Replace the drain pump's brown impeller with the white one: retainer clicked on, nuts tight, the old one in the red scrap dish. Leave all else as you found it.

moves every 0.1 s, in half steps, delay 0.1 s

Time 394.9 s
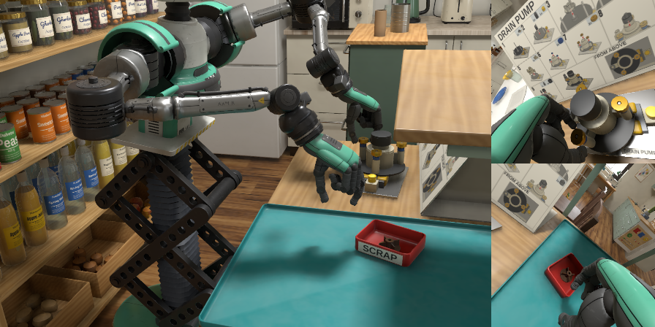C523 R538612471500600500596500472024t515519625i515575625m506543574r490540566l479539559e431559462 L567613554500600500400500493017t516476625i515430626m506457572r490460563l478461558e541537634

Lm500500502r500500502
hold
L500490500t500505500i500496500
L500472500i500495500m500499501r500500501
L501456508500504500500
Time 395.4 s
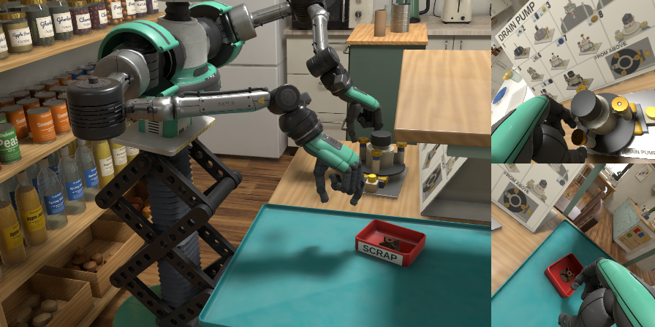C523 R538612471500600500596500472024t515519625i515575625m506543574r490540566l479539559e431559462 L567611554500600500400500493022t515479625i515427626m506457574r490460566l479461560e541536635

L503446525500512500500
L506454551500518500500e491476571
L512472584500520500500e487486603
L515484605500522500500e479496622
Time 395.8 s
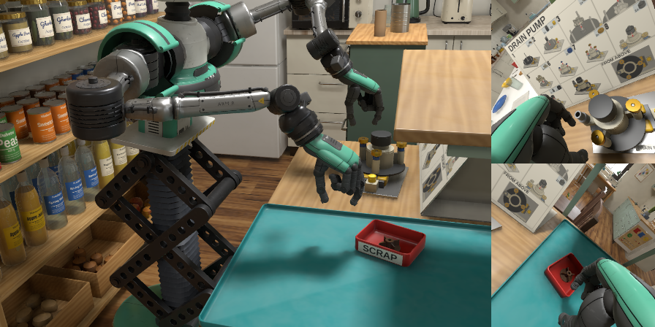C523 R538612471500600500596500472024t515519625i515575625m506543574r490540566l479539559e431559462 L568602564500600500400500504025t515481625i515425626m506456574r490460566l479461560e539532649

L514482611500524500500e467504631
L515474609502524500500
L513468604502522500500
L511470592502518500500
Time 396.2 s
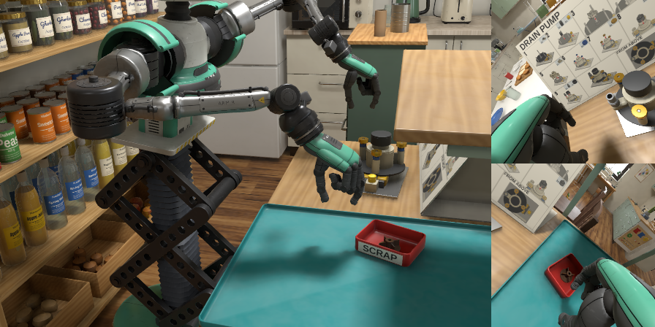C523 R538612471500600500596500472024t515519625i515575625m506543574r490540566l479539559e431559462 L571597587501600500402501520025t515481625i515425626m506456574r490460566l479461560e530534675

L509474572500514500500
L506484545500510502500
L503494521
L501498504
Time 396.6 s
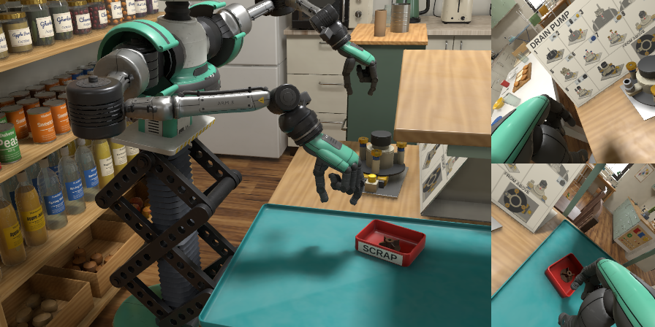C523 R538612471500600500596500472024t515519625i515575625m506543574r490540566l479539559e431559462 L573594597500600500404500528025t515481625i515425626m506456574r490460566l479461560e523539687

hold
hold
hold
hold
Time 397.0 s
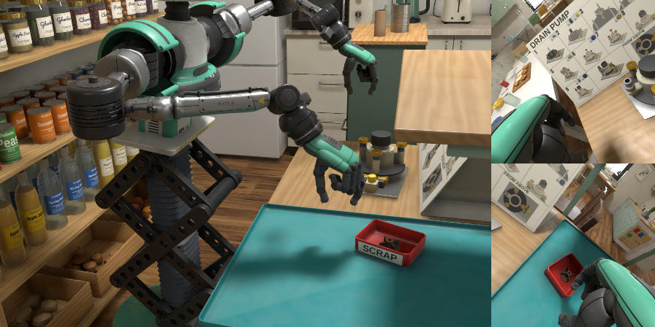C523 R538612471500600500596500472024t515519625i515575625m506543574r490540566l479539559e431559462 L573594597500600500404500528025t515481625i515425626m506456574r490460566l479461560e524539686

hold
hold
hold
hold
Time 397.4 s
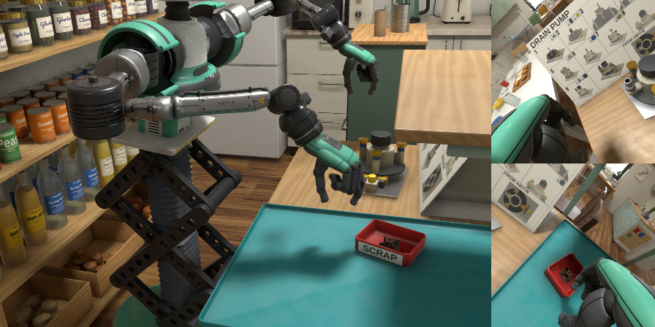C523 R538612471500600500596500472024t515519625i515575625m506543574r490540566l479539559e431559462 L573594597500600500404500528025t515481625i515425626m506456574r490460566l479461560e524539686

hold
hold
hold
hold
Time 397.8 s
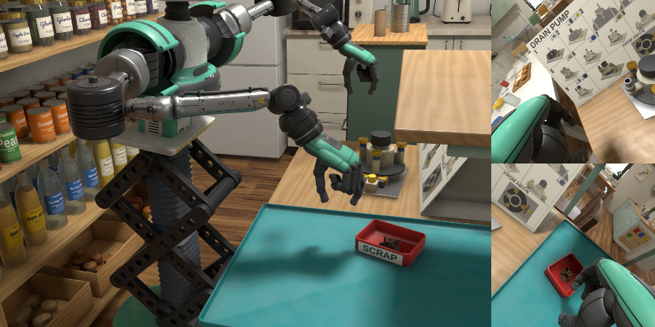C523 R538612471500600500596500472024t515519625i515575625m506543574r490540566l479539559e431559462 L573594597500600500404500528025t515481625i515425626m506456574r490460566l479461560e524539686

done
